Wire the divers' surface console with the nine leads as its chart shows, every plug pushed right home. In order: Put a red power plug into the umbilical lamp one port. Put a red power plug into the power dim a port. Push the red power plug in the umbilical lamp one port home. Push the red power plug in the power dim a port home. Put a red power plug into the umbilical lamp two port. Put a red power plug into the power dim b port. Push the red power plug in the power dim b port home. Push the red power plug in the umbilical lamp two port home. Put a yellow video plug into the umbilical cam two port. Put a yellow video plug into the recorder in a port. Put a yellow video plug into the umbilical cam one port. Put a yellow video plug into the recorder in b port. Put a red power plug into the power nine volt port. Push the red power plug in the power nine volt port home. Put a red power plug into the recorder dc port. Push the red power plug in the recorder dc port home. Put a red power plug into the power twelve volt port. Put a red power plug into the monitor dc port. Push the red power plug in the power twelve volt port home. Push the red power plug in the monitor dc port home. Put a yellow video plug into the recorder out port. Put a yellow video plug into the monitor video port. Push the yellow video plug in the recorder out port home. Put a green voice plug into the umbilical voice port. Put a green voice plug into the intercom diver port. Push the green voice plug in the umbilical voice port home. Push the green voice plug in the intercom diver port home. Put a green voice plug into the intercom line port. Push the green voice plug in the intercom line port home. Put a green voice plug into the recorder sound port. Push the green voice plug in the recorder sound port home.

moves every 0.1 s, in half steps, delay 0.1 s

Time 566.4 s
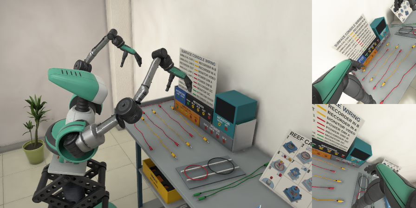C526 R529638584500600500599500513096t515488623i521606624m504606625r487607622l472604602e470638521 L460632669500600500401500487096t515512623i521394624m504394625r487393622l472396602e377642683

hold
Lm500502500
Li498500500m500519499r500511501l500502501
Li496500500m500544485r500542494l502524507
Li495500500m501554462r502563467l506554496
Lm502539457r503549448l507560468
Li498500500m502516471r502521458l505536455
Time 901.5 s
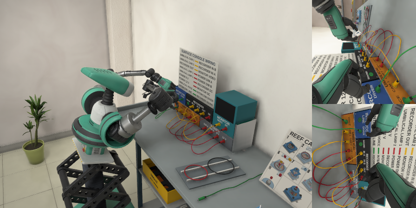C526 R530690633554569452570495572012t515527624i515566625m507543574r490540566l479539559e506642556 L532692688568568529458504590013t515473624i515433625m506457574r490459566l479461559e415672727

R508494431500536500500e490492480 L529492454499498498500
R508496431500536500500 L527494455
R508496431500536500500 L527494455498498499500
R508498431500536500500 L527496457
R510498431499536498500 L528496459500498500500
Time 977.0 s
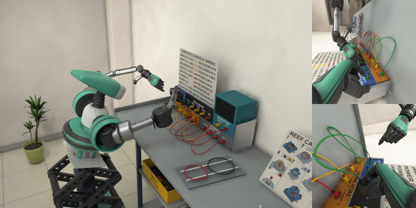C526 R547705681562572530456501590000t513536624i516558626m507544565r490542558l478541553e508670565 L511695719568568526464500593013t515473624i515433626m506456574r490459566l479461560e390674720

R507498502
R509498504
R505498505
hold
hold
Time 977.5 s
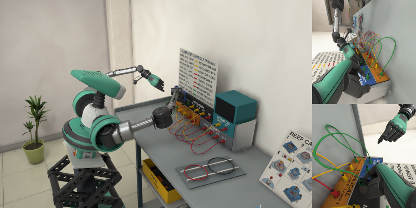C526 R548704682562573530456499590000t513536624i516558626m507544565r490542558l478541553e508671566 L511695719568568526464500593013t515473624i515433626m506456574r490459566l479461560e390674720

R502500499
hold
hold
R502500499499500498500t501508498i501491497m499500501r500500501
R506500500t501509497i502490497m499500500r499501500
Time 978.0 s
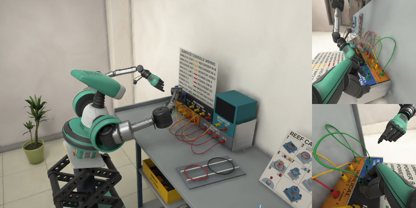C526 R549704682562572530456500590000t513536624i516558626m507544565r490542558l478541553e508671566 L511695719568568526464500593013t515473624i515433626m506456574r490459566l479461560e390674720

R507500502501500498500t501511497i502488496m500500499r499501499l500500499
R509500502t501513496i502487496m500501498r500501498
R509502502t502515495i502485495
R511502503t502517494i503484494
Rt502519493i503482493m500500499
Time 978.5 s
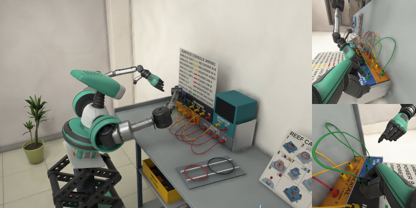C526 R550704682563571531456500590000t513536624i516557626m506545563r490543557l478541552e508672567 L511695719568568526464500593013t515473624i515433626m506456574r490459566l479461560e390674720

Rt503521492i503480491l500501499
hold
hold
hold
hold
R504500499t501510497i501490497
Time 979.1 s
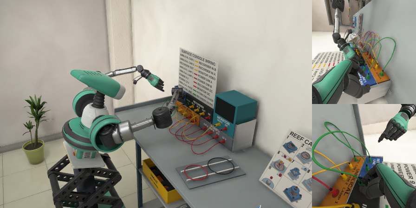C526 R550704682563571531456500590000t513537624i516556625m506545563r490543556l478542551e508672567 L511695719568568526464500593013t515473624i515433626m506456574r490459566l479461560e390674720

Rt500499500i499500500
R502500499i500501500
Rt500498500i500501500
R499500498t500498500i500501500
R497500497500498500500t500497500i500502500
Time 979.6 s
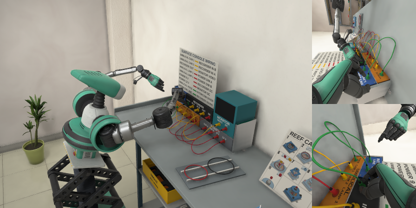C526 R550704682563571531456500590003t513534624i516559626m506545563r490543556l478542551e509672566 L511695719568568526464500593013t515473624i515433626m506456574r490459566l479461560e390674720

R492502494t501496500i499505499m500499504r500499502l501498502
R485504490500496500500i499505499r500497504l500499502
R484504488502496499500t502498500m500499508r500498506l500499504
R484504488502496499500i500501500m500500505r500499503l500499503
R490502493m500501504r500500502l501498505
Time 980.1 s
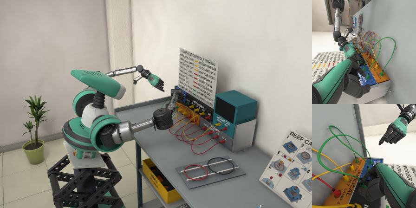C526 R547705680562571533454499589009t514530624i515565625m506544570r490540562l478540555e509672562 L511695719568568526464500593013t515473624i515433626m506456574r490459566l479461560e390674720

Rm500500502r500500502l501499504
Rm500500502l501499503
Rm500500502r500500502
Rr500500502l500500501
R498500501m500500502r500500502
Rt500503500i500498500
R498498501t500505500i500496500
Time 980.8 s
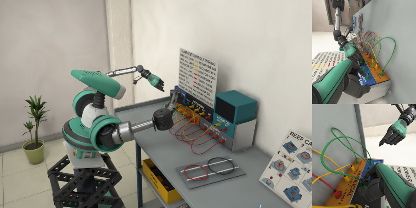C526 R546705680562571533453499588009t515530624i515564625m507544574r490540565l479539559e509672562 L511695719568568526464500593013t515473624i515433626m506456574r490459566l479461560e390674720

R498498501i500496500
Rt500505500i500495500
Rt500504500i500496500
Rt500504500i500495500
Rt500505500i501495500
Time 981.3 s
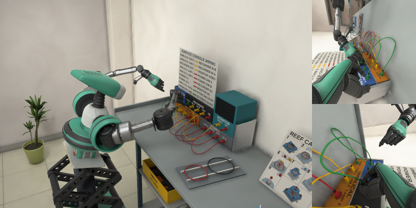C526 R546705680562571533453499588000t515537625i516558626m507544575r490540566l479539559e509672562 L511695719568568526464500593013t515473624i515433626m506456574r490459566l479461560e390674720

Rt500502499i500498499
Rt500506498i501494498m500500499r500500499l500500499
Rt501510496i502490496m500500497r500500497l501500497
Rt501511496i502489496
R504498505t501512496i502488496m500500497r500500497l501501497
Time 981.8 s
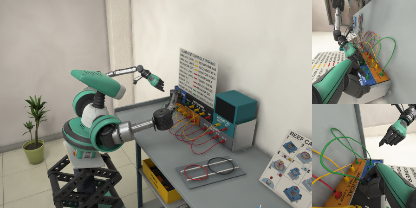C526 R546705680562571533453499588000t515539624i516556625m507544573r490540564l479539558e509672562 L511695719568568526464500593013t515473624i515433626m506456574r490459566l479461560e390674720

R507498509m500500497r500500497
R513496509m500500497r500500497l500500498
R521498509499500498500m500500497r500500497l500500498
R525498507
R526500505m500500497r500501497l500501498
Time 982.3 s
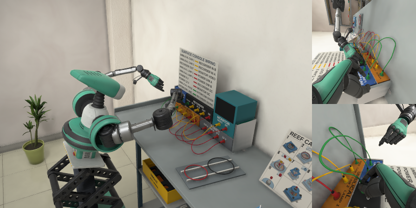C526 R547705681562571533453500588000t518539624i517555626m507544568r490540559l479540554e509673565 L510695719568568526464500593013t515473624i515433626m506456574r490459566l479461560e390674720

R526500503
R526502503t497507498i501493498m500500497
Rm500500499r499501500
hold
Rm500500502r500501502l500500501
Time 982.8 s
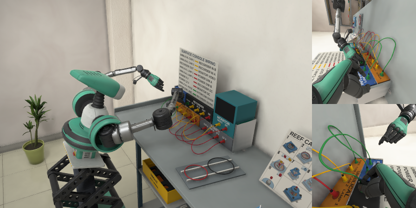C526 R548704682562571533452500588000t519538625i517555626m507544565r490541557l479541552e509673566 L511695718568568526464500593013t515473624i515433626m506456574r490459566l479461560e390674720

hold
Rr500500501l500500501
R515504502t497504498i500498498m500500502r500500502l500500502
R511502501t496496499i498506499m500499505r500498503l501499504e499492502
R507502502t496491500i498511500m500499507r500499503l500500503
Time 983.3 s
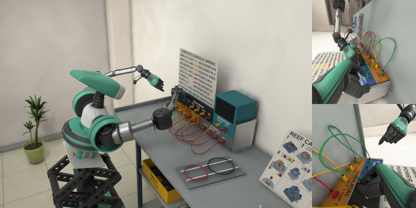C526 R548705682562571533453500588000t519537624i517556625m507544569r490541561l478540555e509673565 L511695719568568526464500593013t515473624i515433626m506456574r490459566l479461560e390674720

R502500501t496490500i498511501m500500502l500500503
R496500499t498493500m499500502r500500502l500500502
R493492496i499502500m499500502r500500502
R485476492t500499500m500500502r500500502
R473462487r500500502l500499501
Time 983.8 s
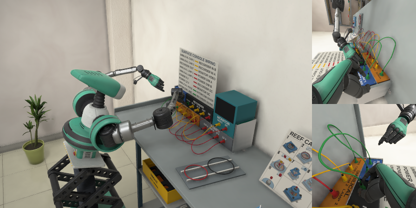C526 R547703681563571533453500588013t515527624i515567625m506543574r490541564l478540558e509671564 L511695719568568526464500593013t515473624i515433626m506456574r490459566l479461560e390674720

R456450475
R443446460e492458450 Le500500500
R456454440502500499500e493462431
R480468422l501500500e497482424
R505480415500500500500
